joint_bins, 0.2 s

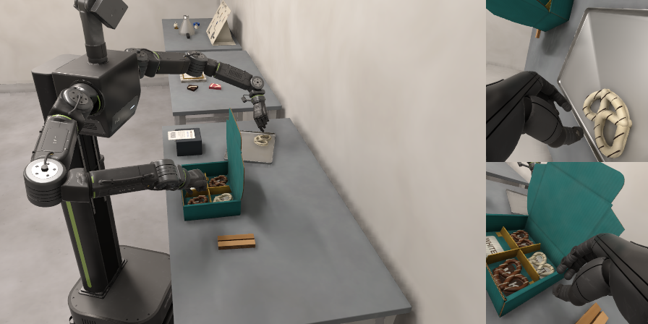R joints 54 74 -67 115 110 -41 -26, 443 -197 168, -9 32 -94, 60 77 21, 14, tips 13 26 105, 20 52 105, 6 52 105, -8 34 56, -18 33 50. L joints 66 62 -87 51 141 -63 -130, 553 455 72, 42 0 -91, -1 100 -1, 15, tips 12 -20 105, 13 -58 105, 6 -37 62, -8 -34 55, -18 -32 50. Torso joints 799. Base. Camera 805 -1187 945, -17 82 -54, 97 22 3

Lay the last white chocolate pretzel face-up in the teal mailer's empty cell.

128 128 128 128 128 128 128 42 128 128 128 128 128 128 128 128 128 128 128 128 128 128 128 126 126 128 125 129 128 126 47 128 128 128 128 128 128 128 128 128 128 128 128 128 128 128 128 128 128 128
